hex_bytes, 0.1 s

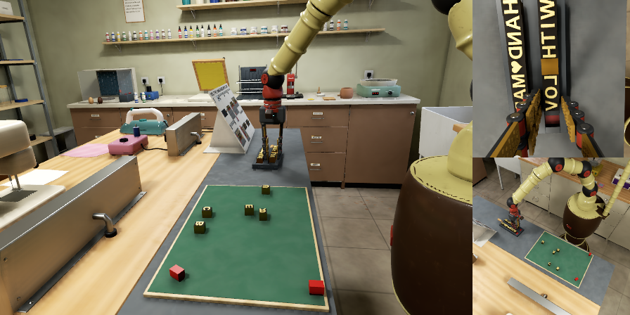R 125 354 1092, 0 100 -1, 98 0 -22, 32. Base. Camera 400, -1 32 95, 100 4 0

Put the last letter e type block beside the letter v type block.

8008017E3800800800C2B800800800
